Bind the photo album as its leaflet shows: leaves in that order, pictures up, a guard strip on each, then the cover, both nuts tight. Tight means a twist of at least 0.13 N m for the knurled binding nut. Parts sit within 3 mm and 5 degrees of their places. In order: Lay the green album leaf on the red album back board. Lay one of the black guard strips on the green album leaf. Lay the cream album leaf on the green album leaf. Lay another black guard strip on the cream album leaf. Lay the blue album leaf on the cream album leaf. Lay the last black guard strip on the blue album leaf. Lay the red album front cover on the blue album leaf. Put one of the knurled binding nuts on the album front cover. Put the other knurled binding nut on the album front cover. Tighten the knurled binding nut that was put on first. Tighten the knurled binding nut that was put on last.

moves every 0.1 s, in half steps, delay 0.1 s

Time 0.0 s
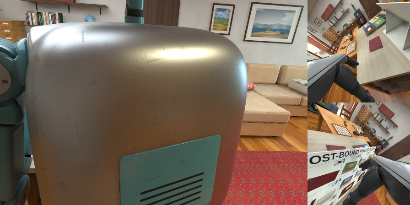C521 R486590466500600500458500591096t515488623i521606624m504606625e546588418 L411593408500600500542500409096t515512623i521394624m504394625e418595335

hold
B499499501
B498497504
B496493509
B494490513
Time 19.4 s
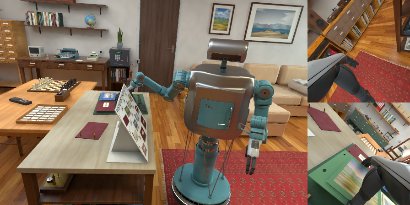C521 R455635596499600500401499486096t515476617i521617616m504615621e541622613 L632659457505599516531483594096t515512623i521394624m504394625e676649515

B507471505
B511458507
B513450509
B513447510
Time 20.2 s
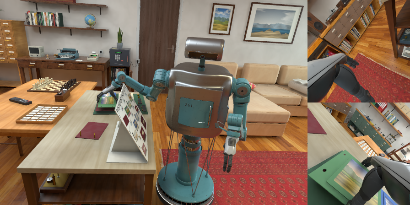C521 R418636591500600500402500482096t516477617i521617616m504615621e502622611 L601659460505599516527483595096t515512623i521394624m504394625e641649520

Rt499504501m500495501
hold
hold
Rt499503501i499495503
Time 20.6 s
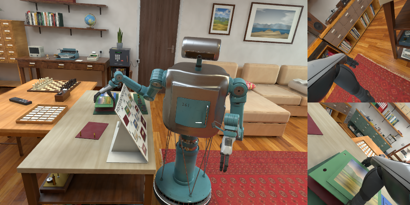C521 R417635591499600500402499482096t516478617i521618616m504615620e501622611 L600659460504599516527483595096t515512623i521394624m504394625e641649520

hold
hold
hold
R491488490
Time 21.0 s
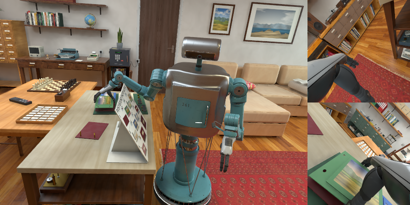C521 R417635591499600500402499482096t516478617i521618617m504615620e501622611 L599659460504599516527483595096t515512623i521394624m504394625e641649520

R480472478
R465456462500502500500
R458444449t498503501i500494502m501494502
R458442430500504500500
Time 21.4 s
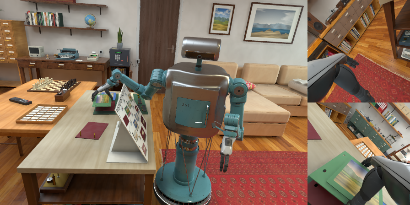C521 R413630587499600500402499483096t516478617i521618617m504615620e495620612 L599659460504599516527483595096t515512623i521394624m504394625e641649520

R461450416500506500500
R473466402500508500500
R488482395500508500500
R501500394500510500500
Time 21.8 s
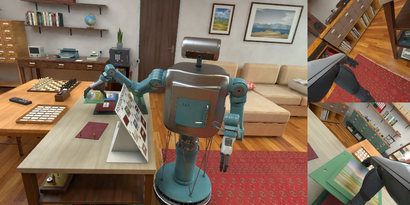C521 R405620569500600500401500487096t516478617i521617616m504615621e477613608 L599659460504599516527483595096t515512623i521394624m504394625e641649520

R510512396500510500500
R519522396499510501500
R524530399500510500500
R530536402500510500500
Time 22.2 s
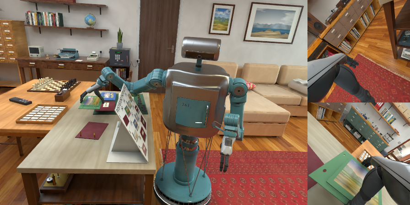C521 R407622547500600500400500494096t515478617i521617616m504615621e466612601 L599659460504599516527483595096t515512623i521394624m504394625e641649520

R533540405499510499500e458486463
R532540411499510499500
R531538418499508499500
R524530437497506500500
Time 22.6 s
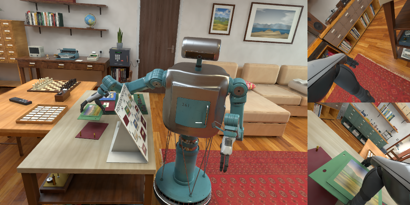C521 R414631527500600501400500502096t515478617i521617616m504615621e457609592 L599659460504599516527483595096t515512623i521394624m504394625e641649520

R516520458497504500500
R508510479500502500500
hold
R501500499499500499500
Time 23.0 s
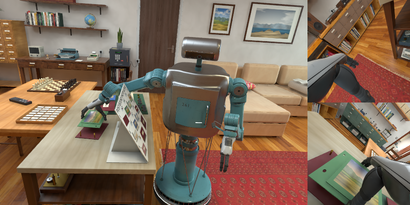C521 R417635517500600500400500505096t515478617i521617616m504615621e452607586 L599659460504599516527483595096t515512623i521394624m504394625e641649520

hold
hold
hold
hold
R502502485500502500500
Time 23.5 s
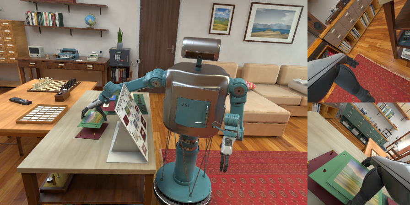C521 R418635517501600500400501505096t515478617i521617616m504615621e452607586 L599659460504599516527483595096t515512623i521394624m504394625e641649520

R507504469
R509506457500504503500
R511506455e470468465
R504508466
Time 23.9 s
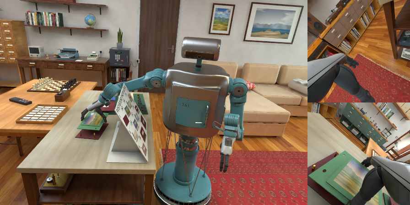C521 R419637510500600500400500507096t515478617i521617616m504615621e447603580 L599659460504599516527483595096t515512623i521394624m504394625e641649520

R499508482
R499506493
R499502496
R500500497
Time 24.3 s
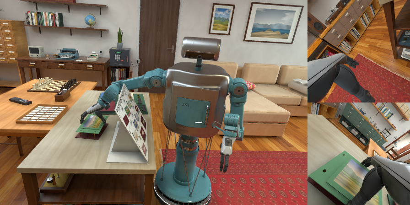C521 R419638507500600500400500507096t515478617i521617616m504615621e446601578 L599659460504599516527483595096t515512623i521394624m504394625e641649520

R501500499500502500500
Ri501494503m499493502
hold
hold
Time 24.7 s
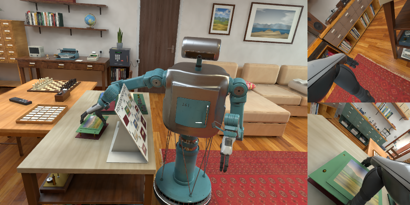C521 R419638506500600500400500508096t515478617i521617617m504615621e445600577 L599659460504599516527483595096t515512623i521394624m504394625e641649520

R497500500
R496502498
R496504498
R497504497
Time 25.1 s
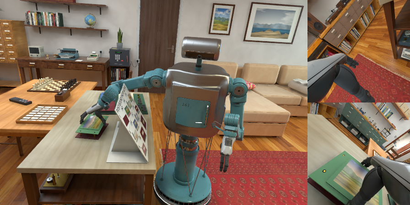C521 R419638506500600500400500508096t516478617i522617617m504615621e445600577 L599659460504599516527483595096t515512623i521394624m504394625e641649520

R499504499
R497502500
R499504501
R501504501
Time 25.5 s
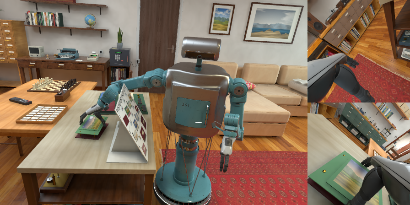C521 R418639506500600500400500508096t515478617i522617617m504615621e445600577 L599659460504599516527483595096t515512623i521394624m504394625e641649520

hold
R501502499
R500502497t500503501i499494502m501494501
R500502497
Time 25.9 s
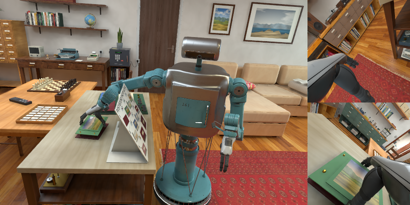C521 R419640506500600500400500508096t515478617i522617617m504615621e445601577 L599659460504599516527483595096t515512623i521394624m504394625e641649520

hold
R500500497
hold
hold
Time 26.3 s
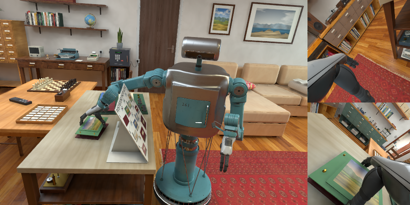C521 R419640506500600500400500508096t516478617i521617616m504615621e445600577 L599659460504599516527483595096t515512623i521394624m504394625e641649520

R500500500
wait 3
R500502503
R500504503
R500506500
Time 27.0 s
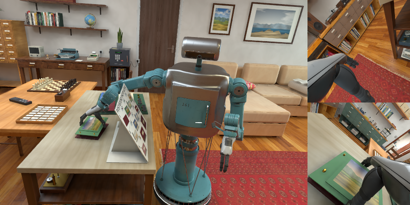C521 R419641506500600500400500508096t516478617i521617616m504615621e446601577 L599659460504599516527483595096t515512623i521394624m504394625e641649520

R500506500
R500508500t498503501i500494503
R500518500
R500524500
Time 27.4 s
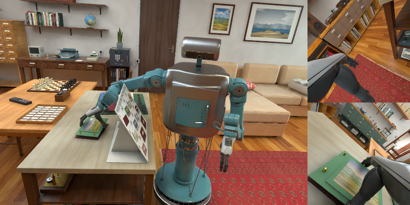C521 R419643506500600500400500508096t516478617i521617617m504615621e446601577 L599659460504599516527483595096t515512623i521394624m504394625e641649520

R500518500
hold
hold
hold
R492500500
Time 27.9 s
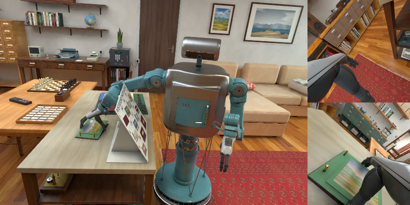C521 R419645506499600500400500508096t516478617i521617617m504615621e446602577 L599659460504599516527483595096t515512623i521394624m504394625e641649520

R480498499
R475496499
R477498499
R486498499
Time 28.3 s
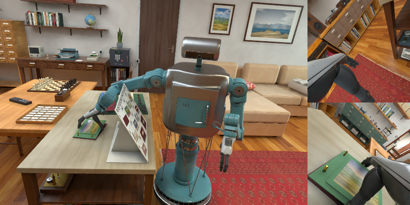C521 R415645506500600500400500508096t516478617i521617617m504615621e446602577 L599659460504599516527483595096t515512623i521394624m504394625e641649520

hold
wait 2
Rt498502501i500497502m500497501
Rt501500500i500500501m500500501
Rt499499499i500501499m500501499
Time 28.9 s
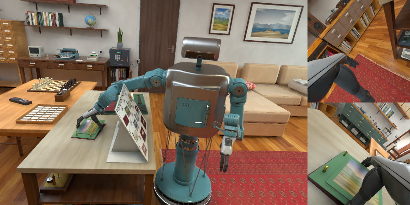C521 R414645505500600500400500508096t515477617i521618617m504616621e446601577 L599659460504599516527483595096t515512623i521394624m504394625e641649520

Rt501498498i500501498m500501498
Rt502497498i500502498m500502498
Rt498497498i500503498m500503498
Rt499493496i500507495m500509493
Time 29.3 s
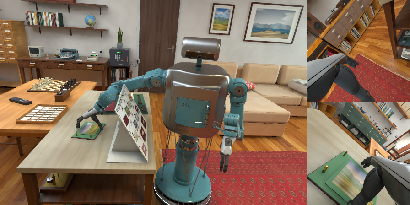C521 R414645506500600500400500508096t517474615i521621615m504618619e446601577 L599659460504599516527483595096t515512623i521394624m504394625e641649520

R500502500i500505496
hold
Rt500499499
R500490500
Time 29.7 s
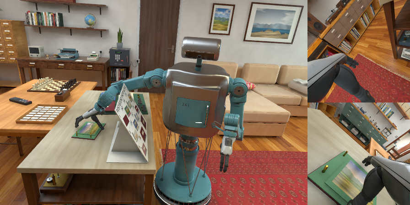C521 R414645506500600500400500508096t516468611i522625611m504626612e446601577 L599659460504599516527483595096t515512623i521394624m504394625e641649520

R500470500e494486500
R500456500
R500454500500498500500
R500466500
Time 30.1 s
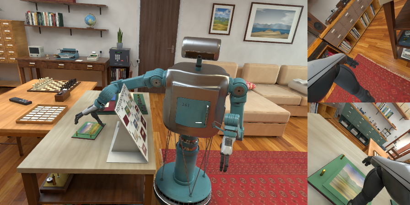C521 R414639506500600500400500508096t515468611i522625611m504626612e445599577 L599659460504599516527483595096t515512623i521394624m504394625e641649520

R499484499
R500496500
R500500500
hold
R499500501t500503502i500498502m500497502
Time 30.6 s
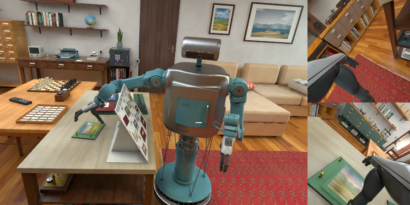C521 R414635506500600500400500508096t515468611i522625611m504626612e445599576 L599659460504599516527483595096t515512623i521394624m504394625e641649520

R491498514500498500500t500508506i500492507m500491507
R482498530500492500500t500512508i500488509m500488509
R471498554500488500500i500486509m500488508
R464496576500484500500i500486508m500487507
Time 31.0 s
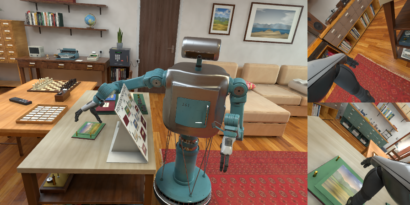C521 R411635510500600499400500504096t515477618i522616618m504616620e446601579 L599659460504599516527483595096t515512623i521394624m504394625e641649520

R469494593500484500500t500503501i500487506m500487504
R480494602501486501500t500503501i500487503m500488502
R494494606501488501500t500507503i500489501m500490500e566526567
R504496605500490500500t500508504i500490500m500488501e569518564
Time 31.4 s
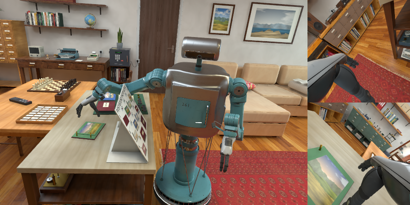C521 R405634532500600499400500492096t515484621i521597625m504599625e462611596 L599659460504599516527483595096t515512623i521394624m504394625e641649520

R514496604501492499500t500510504i500489500m500487501
R521496603503492500500t500510502i500488500m500488500
R525496602501494501500t500509501i500488500m500488500
R529496600500496500500t500510500i500488500m500488500
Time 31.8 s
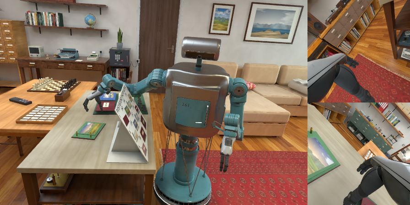C521 R408633552500600500401500486075t515495625i521584625m504585625e474614605 L599659460504599516527483595096t515512623i521394624m504394625e641649520

R534496599500496500500t500511500i500488500m500488500
R535498598501496499500t500511500i500495500m500495500
R537498594t500511500i500496500m500495500
R534498585500498500500t500511500
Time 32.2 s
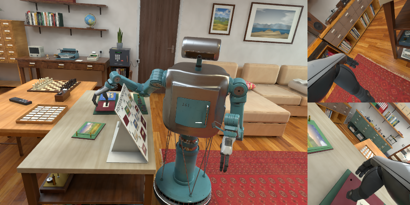C521 R415632573500600500401500483050t515508625i521573625m504573626e491616613 L599659460504599516527483595096t515512623i521394624m504394625e641649520

R525498566t500511500
R516498545t500502500i500499500
R509500522t500507499i500494499m500497499
R504500507t500503500i500499500m499500500
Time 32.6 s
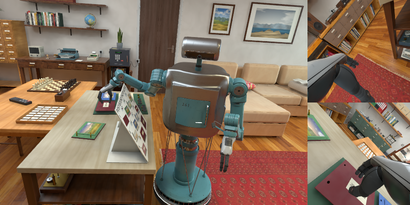C521 R420632585499600500402499483037t515518625i521569625m505570625e503615617 L599659460504599516527483595096t515512623i521394624m504394625e641649520

Rt500505500i500498500m500499500
Rt501513498i499494499m500497499
Rt500502500i500502500m500501500
B499503500
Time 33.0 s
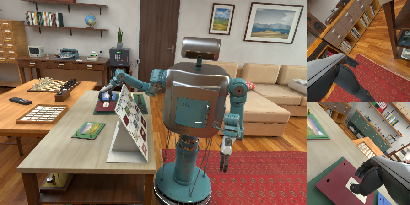C521 R420632585500600500402499483024t516528624i521565625m504568625e504615617 L599659460504599516527483595096t515512623i521394624m504394625e641649520

B495512500
B490524500
R504498502500500500500 B486536500
R503498500 B482545501
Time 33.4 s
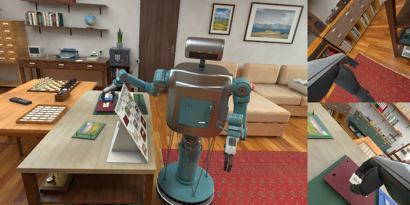C521 R428632586500600500401500483032t515524624i521570625m504570625e509615618 L607659461505599516527483595096t515512623i521394624m504394625e646649521

B479552501
B478556500
B478556500
B479554500
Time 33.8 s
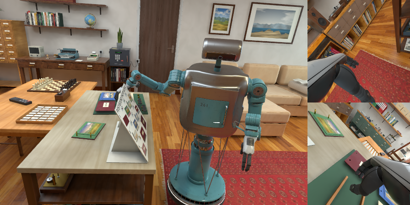C521 R453632589500600500402500483032t515524624i521570625m504570625e533615620 L632659464504599516527483595096t515512623i521394624m504394625e670649523

B480549501
B483541501
B488531500
B493519500
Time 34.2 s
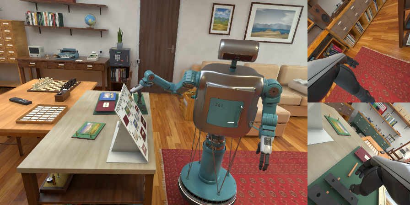C521 R475631591500600500402500482032t515524624i521570625m504570625e556615623 L655659466504599516526483595096t515512623i521394624m504394625e694649526

B497507500
hold
hold
hold
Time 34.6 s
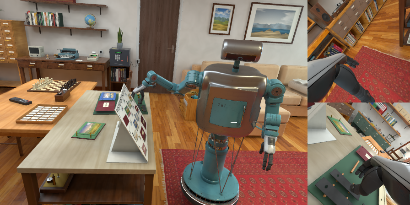C521 R478632591500600500402500482032t515524624i521570625m504570625e561615623 L658659467504599516526483595096t515512623i521394624m504394625e699649527

hold
hold
hold
Rt500501500i500499500m500499500
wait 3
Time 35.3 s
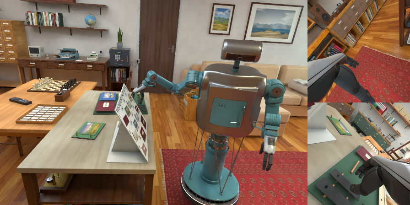C521 R478632591500600500402500482030t515524624i521569625m504570625e561615623 L658659466504599516526483595096t515512623i521394624m504394625e699649527

R501508499
R507520496500504500500
R510530493
R510536493500504500500
R507538496
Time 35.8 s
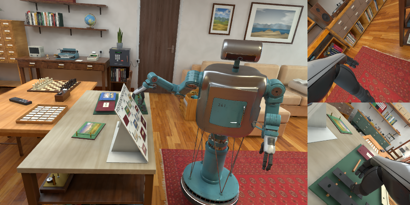C521 R480636590500600500401500484030t515524624i521569625m504570625e564618621 L658659466504599516526483595096t515512623i521394624m504394625e699649527

R503534497500502500500
R500524500
hold
R500502500
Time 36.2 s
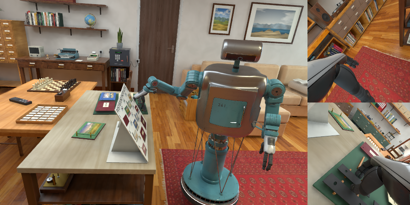C521 R480642590500600500401500486030t515524624i521569625m504570625e566620620 L658659466504599516526483595096t515512623i521394624m504394625e699649527

hold
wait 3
R499498501
hold
hold
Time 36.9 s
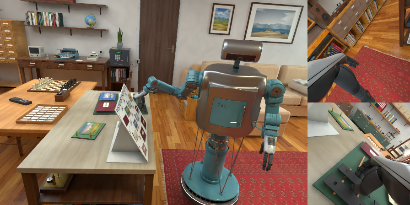C521 R480642590500600500401500486030t515524624i521569625m504570625e566620620 L658659466504599516526483595096t515512623i521394624m504394625e699649527

hold
Rt500505500i500495500m500495500
hold
Rt500505500i500495500m500495500
Rt500505500i500495500m500495500
Rt500501500i500499500m500499500
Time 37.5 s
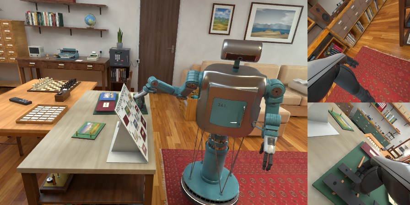C521 R480642590500600500401500486022t516528625i521565625m504565625e566620620 L658659466504599516526483595096t515512623i521394624m504394625e699649527

Rt500505498i500498499m500499499
Rt500509497i499495498m500498498
Rt500511497i499494498
Ri500495499m500497499
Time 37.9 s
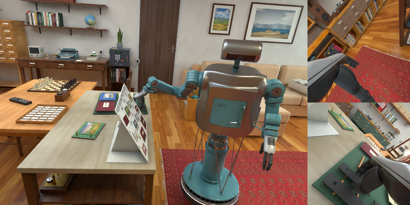C521 R480642590500600500401500486017t516532624i521562625m504564625e566620620 L658659466504599516526483595096t515512623i521394624m504394625e699649527

hold
Rt500502500i500498500m500498500
Rt499494502i500503501m500501501
Rt499497502i500500501m500498501
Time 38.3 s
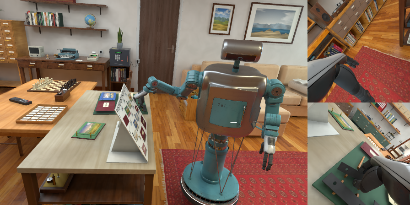C521 R480642590500600500401500486005t516539622i521557624m504560624e566620620 L658659466504599516526483595096t515512623i521394624m504394625e699649527

Rt500499502i500499501m500497501
Rt500502501m500496501
Rt500504500i500496500m500496500
Rt500505500i500496500m500495500
